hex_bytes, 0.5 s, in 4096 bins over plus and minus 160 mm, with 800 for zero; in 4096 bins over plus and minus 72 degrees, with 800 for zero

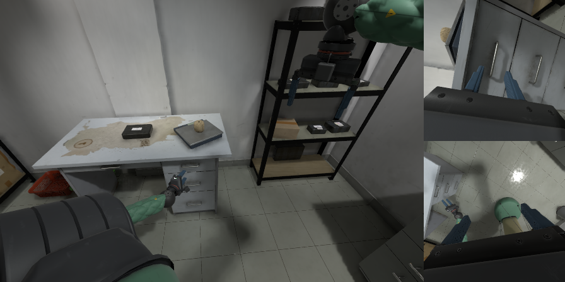R 274 191 427, 0 100 0, 77 0 -64, 110. L -174 791 735, 29 18 94, 2 98 -19, 45. Camera 875, 0 58 81, 100 0 0

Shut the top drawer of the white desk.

8037F38048008007FF0007F38027758007FF80097B
